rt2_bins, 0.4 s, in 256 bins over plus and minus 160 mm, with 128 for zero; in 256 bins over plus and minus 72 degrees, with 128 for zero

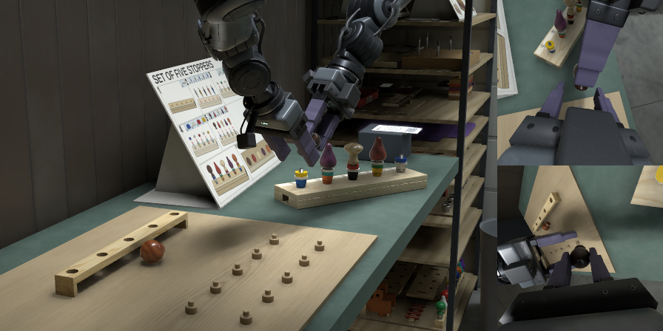R 406 84 163, 5 64 -76, -4 -76 -65, 36. L 409 123 138, -3 -63 -78, -100 5 0, 58. Base. Camera -398 1196 439, 63 -74 -23, -76 -65 -1

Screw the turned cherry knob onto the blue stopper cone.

0 127 86 143 117 112 152 255 134 177 143 137 121 118 91 128 128 128
